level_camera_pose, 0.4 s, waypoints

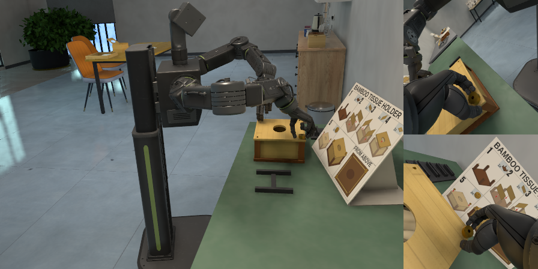R 333 480 1152, -1 100 0, 100 1 1, 31, tips 12 18 104, 20 62 106, 5 62 105, -8 35 50, -18 34 46. L 223 481 1377, 0 100 2, 24 -2 97, 32, tips 13 -17 105, 20 -61 105, 6 -61 105, -8 -34 51, -18 -34 45. Base. Camera 592, -2 37 93, 100 6 0
R583620538499600500600501501031t500500500i500500500m500500500r500500500l500500500 L556620594500600502524498597032t500500500i500500500m500500500r500500500l500500500 B500500500

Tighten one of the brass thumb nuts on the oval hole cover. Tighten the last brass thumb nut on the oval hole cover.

R584620537500600500573499568033t500499500i500499499m500501500r500499505l501499502 L555620594499600501454499589033m499500500r500500502l500501503
